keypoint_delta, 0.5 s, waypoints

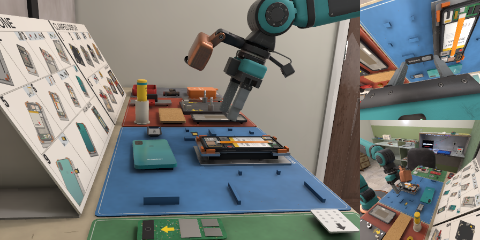R 117 167 704, -34 94 -3, 10 0 -100, 68. Camera 240, 1 26 96, 100 -3 0

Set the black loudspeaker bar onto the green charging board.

R573509415498500494500500503
